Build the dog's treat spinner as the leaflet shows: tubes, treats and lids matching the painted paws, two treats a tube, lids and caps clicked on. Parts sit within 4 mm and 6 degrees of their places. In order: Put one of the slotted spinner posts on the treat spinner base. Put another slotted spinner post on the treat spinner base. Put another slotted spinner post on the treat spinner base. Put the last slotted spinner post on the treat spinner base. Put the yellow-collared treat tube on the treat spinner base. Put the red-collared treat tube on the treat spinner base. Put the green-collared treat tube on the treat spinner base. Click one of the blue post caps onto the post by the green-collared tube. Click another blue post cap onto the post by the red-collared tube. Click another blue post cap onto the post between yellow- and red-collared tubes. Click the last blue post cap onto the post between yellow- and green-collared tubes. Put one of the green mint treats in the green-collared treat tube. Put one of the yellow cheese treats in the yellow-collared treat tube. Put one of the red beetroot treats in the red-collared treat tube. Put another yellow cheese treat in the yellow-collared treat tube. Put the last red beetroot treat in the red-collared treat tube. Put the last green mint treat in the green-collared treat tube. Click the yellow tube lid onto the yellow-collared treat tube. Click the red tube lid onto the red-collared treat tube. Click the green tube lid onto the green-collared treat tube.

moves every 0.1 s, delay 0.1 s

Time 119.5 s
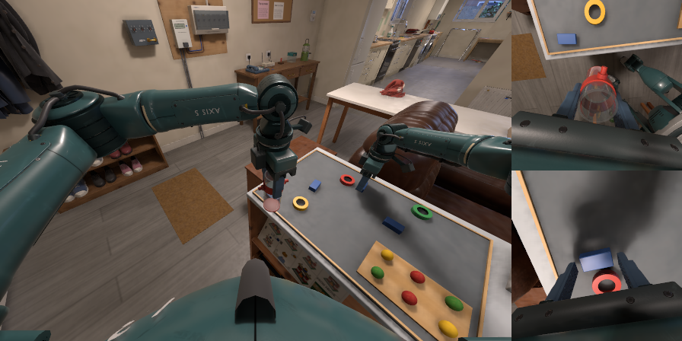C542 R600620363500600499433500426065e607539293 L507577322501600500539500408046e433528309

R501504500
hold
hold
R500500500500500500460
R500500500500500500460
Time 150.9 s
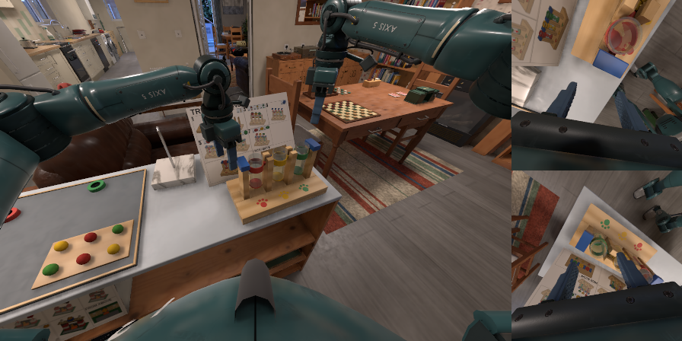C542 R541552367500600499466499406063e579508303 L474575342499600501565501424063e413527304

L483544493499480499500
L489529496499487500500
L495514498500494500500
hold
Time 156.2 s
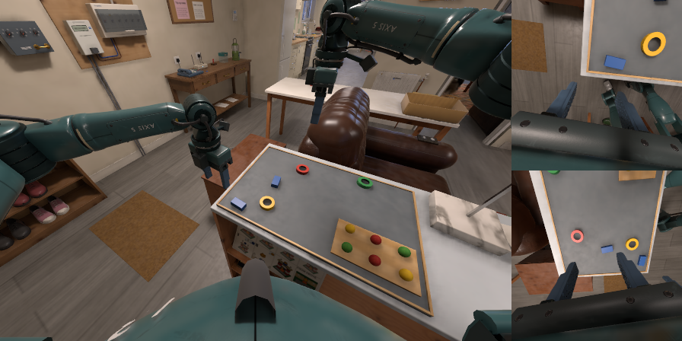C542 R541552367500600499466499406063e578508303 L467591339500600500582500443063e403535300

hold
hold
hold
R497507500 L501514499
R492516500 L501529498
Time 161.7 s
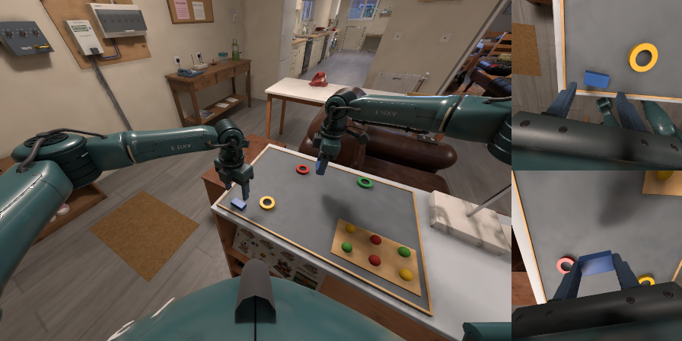C542 R559591359500600501478501402050e601524296 L481606341500600500581500442063e416543305

R559467487500494500500e533488470
R559468487500494499500e529489470
R559468487499495499500e525493471
R559468487499495500500e521493473
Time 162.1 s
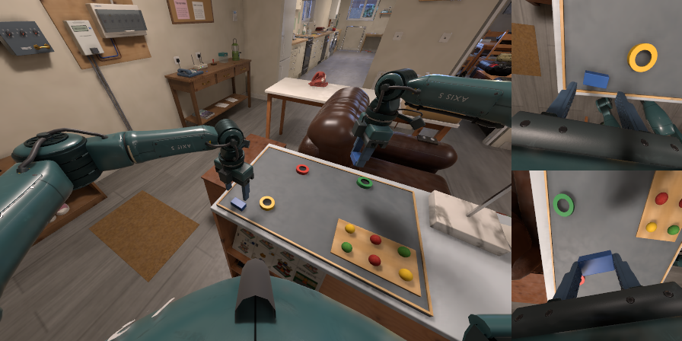C542 R583578354500600501486501401050e613520284 L481606341500600500581500442063e416543305

R559467487500495500500e518494476
R559467487500494500500
R559468487500494499500
R558468488499495499500
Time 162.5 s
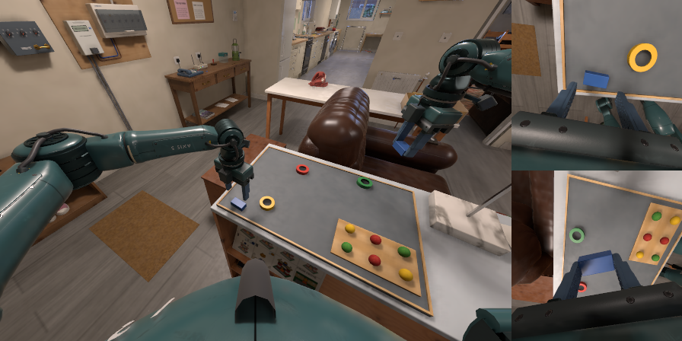C542 R608564348500600501494501400050e620518274 L481606341500600500581500442063e416543305

R557468488500495499500
R558468488500495500500
R557469488500495500500
R552471489500495499500
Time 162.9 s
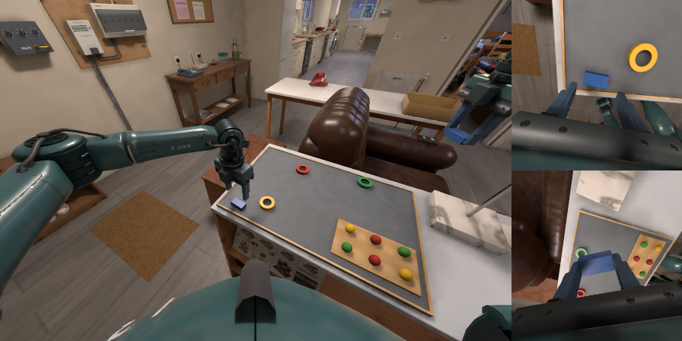C542 R632551344499600501501501400050e621516271 L481606341500600500581500442063e415543306

R538478492500496499500
R525485495
R512493499500499499500
R504498500
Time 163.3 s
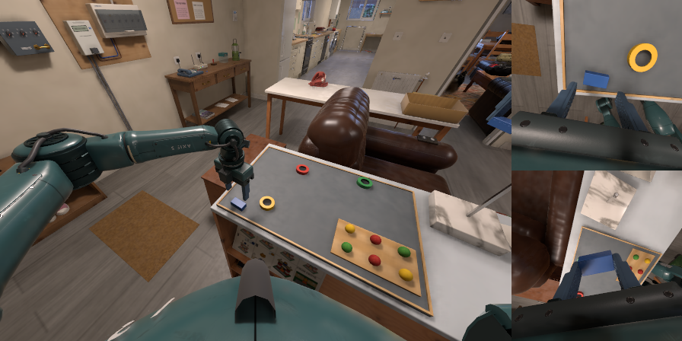C542 R644544341499600501505501400050e619513274 L481606341500600500581500442063e416543305

hold
hold
L499506500
L499513499500499499500
L498523498
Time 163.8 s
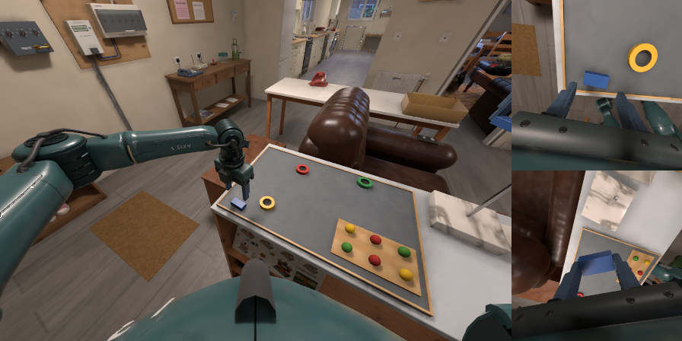C542 R644544341500600501505501400050e619513274 L481608341500600500581500442063e415545305

L498529497500499500500
L499529498500499500500
L500523499
L500516500
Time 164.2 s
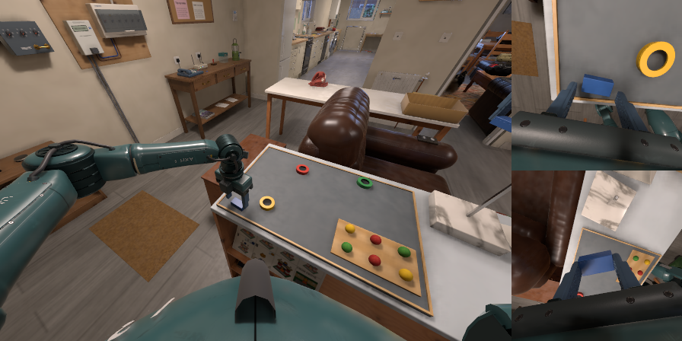C542 R644544341500600501505501400050e619513274 L480617340500600500582500443063e415549305

L500510500
L500505501
hold
hold
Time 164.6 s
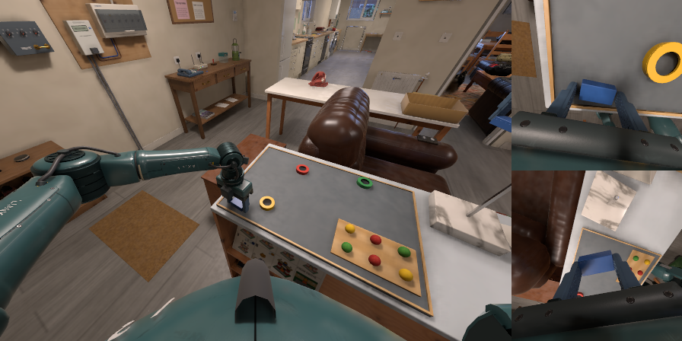C542 R644544341500600501505501400050e619513274 L480622340500600500582500443063e416551304

L500500499500500500460
L500500499500500500460
L500500500500500500460
hold
hold
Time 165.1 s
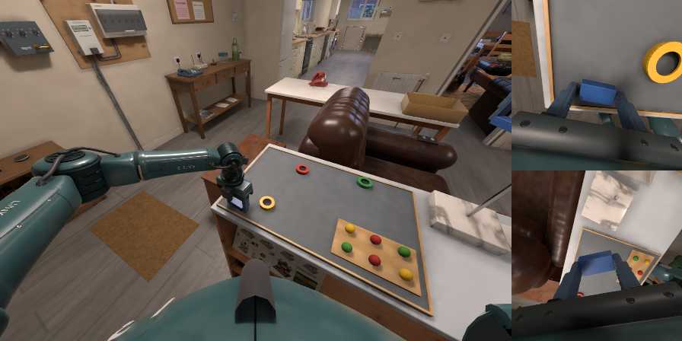C542 R644544341500600501505501400050e619513274 L480622340500600500582500443062e416551304

L500500500500500500460
L500500500500500500460
L500500500500500500490
L500500500500500500490
L500500500500500500490
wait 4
L498485501
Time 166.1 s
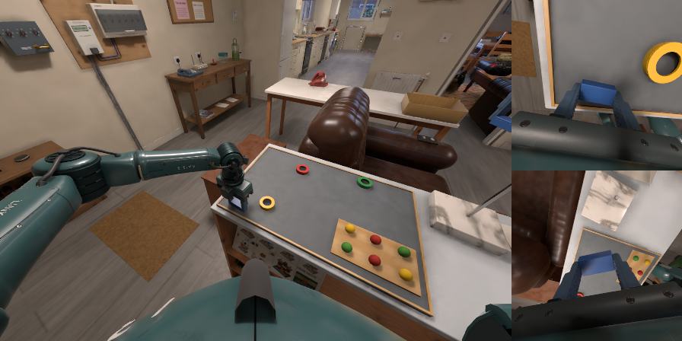C542 R644544341500600501505501400050e619513274 L480622340500600500582500443050e416551304

L494469504
L484455511
L475451517500501500500
L469448521
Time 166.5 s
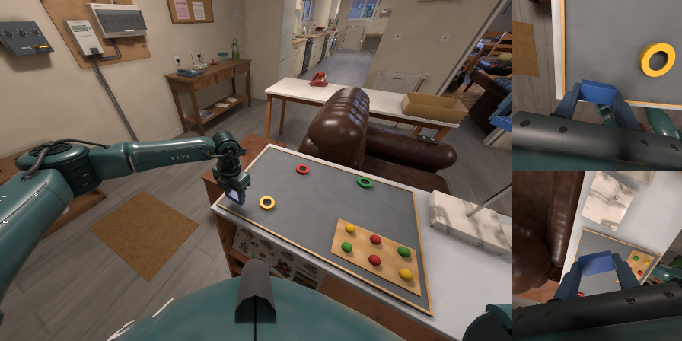C542 R644544341500600501505501400050e619513274 L475609343500600500582500443050e411544304

L468447522500501501500
L468447522500502501500
L469447522
L468447522500501500500
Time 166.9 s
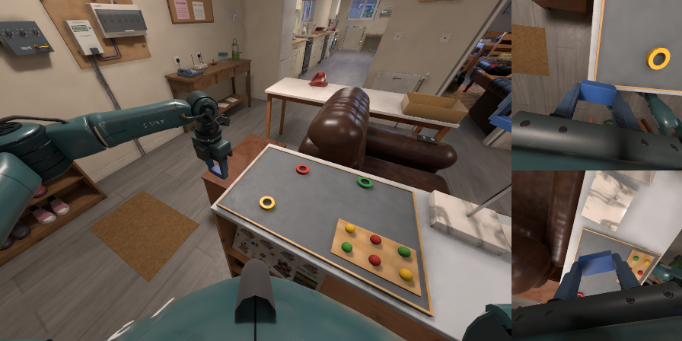C542 R644544341500600501505501400050e619513274 L464589350500600500581500442050e407536302

L469447522
L469447523501501501500
L470448522
L470450522500501501500
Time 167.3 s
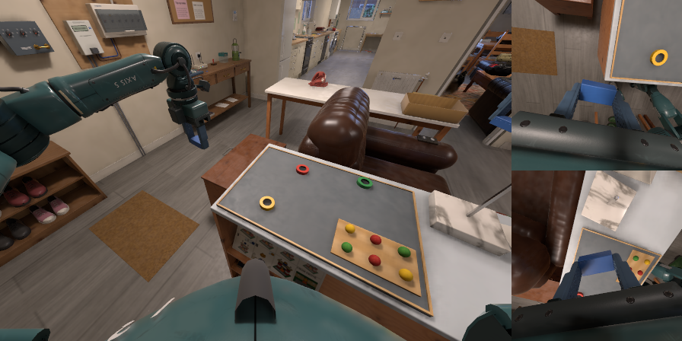C542 R644544341500600501505501400050e619513274 L449565360501600500581499441050e407523301

L472454520500501500500
L479465515
L487478509501501501500
L494490505
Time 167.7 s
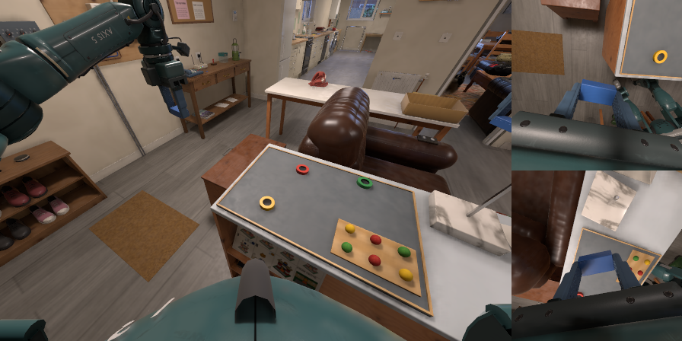C542 R644544341500600501505501400050e619513274 L439547367501600499580499440050e412516302

hold
hold
hold
hold
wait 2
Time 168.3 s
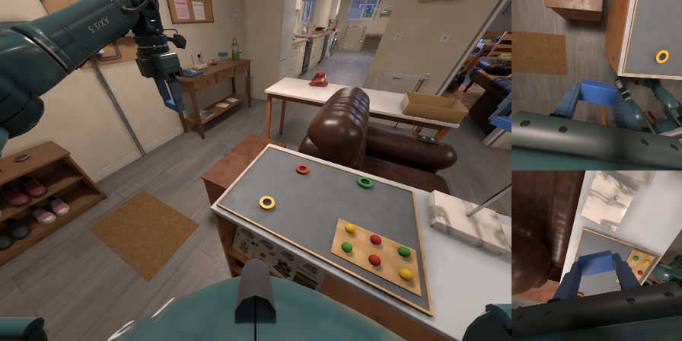C542 R644544341500600501505501400050e619513274 L438546368500600500580500440050e413515302

hold
B499499497
B497495486
L501500500 B495490471
B492486456
B489482444
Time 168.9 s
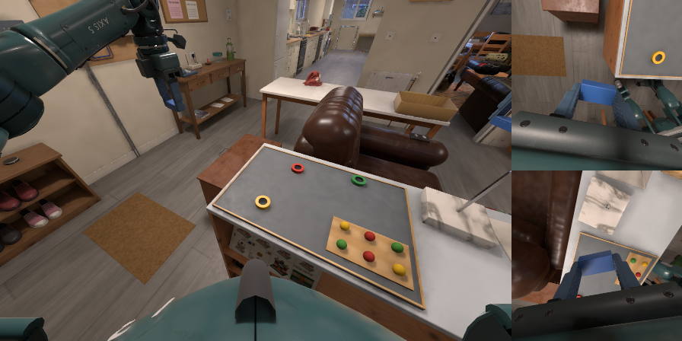C542 R644544341500600501505501400050e621513271 L438546368501600500580499440050e416515303

B487479435
B485476428
B485476425
B485476424
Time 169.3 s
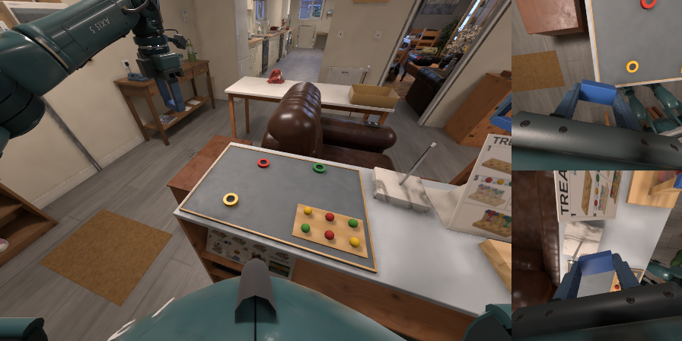C542 R644544341500600501505501400050e619513274 L439546368500600500580500440050e413515302

B486477428
R499499500 B487479436
B489483447
B492487459
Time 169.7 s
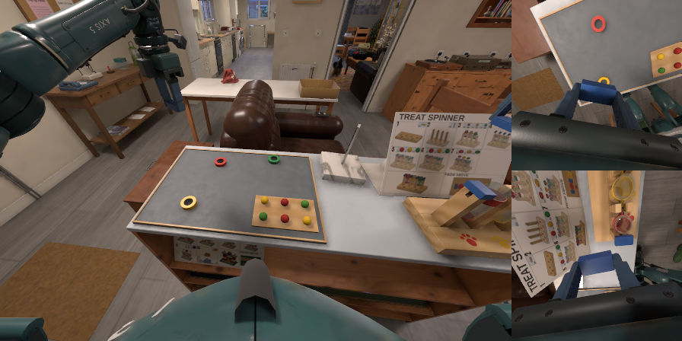C542 R644544341500600501505501400050e620513271 L438546368500600500580500440050e415515303

B495492473
hold
hold
hold
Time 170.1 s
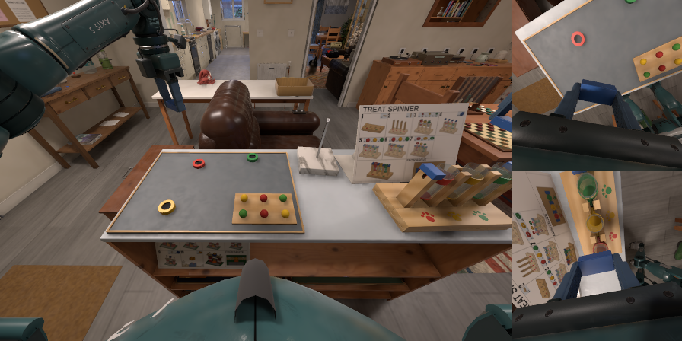C542 R644544341500600501505501400050e618513274 L438546368500600500580500440050e413515302

R499509500 B500500499
R500522500
R499540500
R497550502
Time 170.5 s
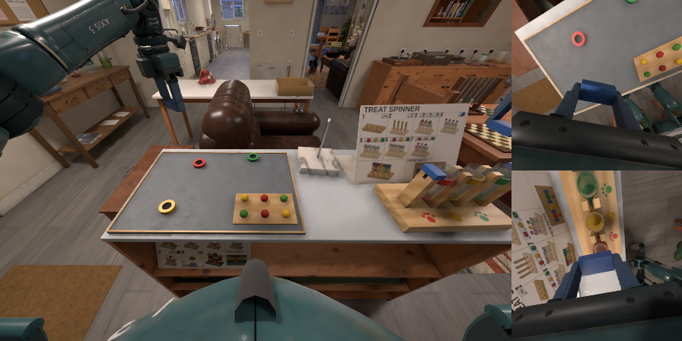C542 R644548341500600501505501400050e620515273 L438546368500600500580500440050e413515302

R497545501499500500500
R498530501
R499514500
R500505500
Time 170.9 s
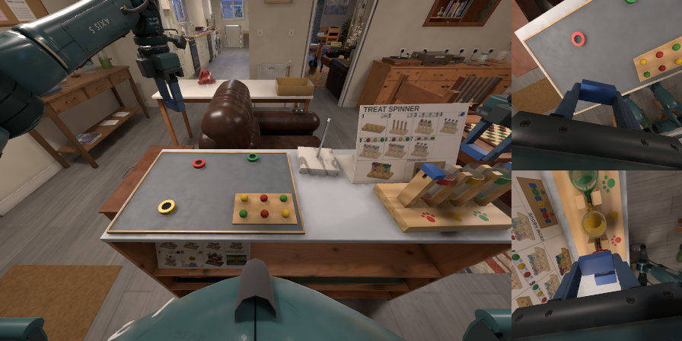C542 R643565342500600500505500400050e624522270 L438546368500600500580500440050e413515302

hold
hold
R501502499501500502500
R502505498503500505500
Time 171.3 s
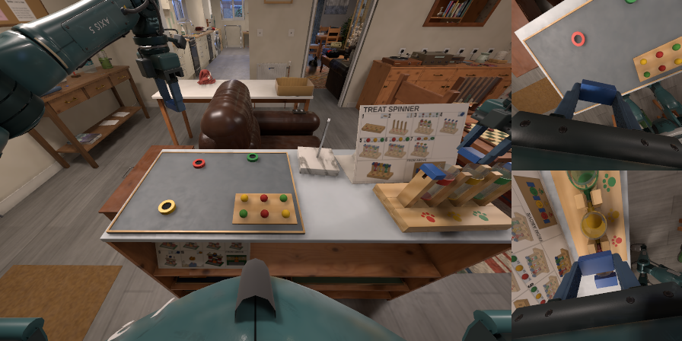C542 R643566342500600500505500400050e624523269 L438546368500600500580500440050e413515302

R504509497505501510500
R505513497506502513500
R505515496506502515500
R505514496506501513500
